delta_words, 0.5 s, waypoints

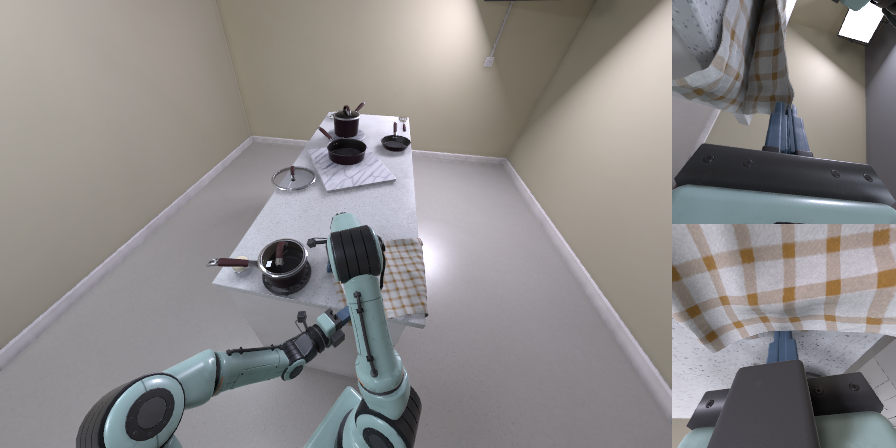R -19 707 492, -18 98 -4, 22 0 -98, 0. L 55 643 306, 76 10 64, 2 -99 13, 2. Camera 1623, 0 69 72, 100 0 0

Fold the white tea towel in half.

R left 2 down 2 away 7 tipaway 0 L left 5 down 21 near 6 tipaway 3 tipright 1 close 2
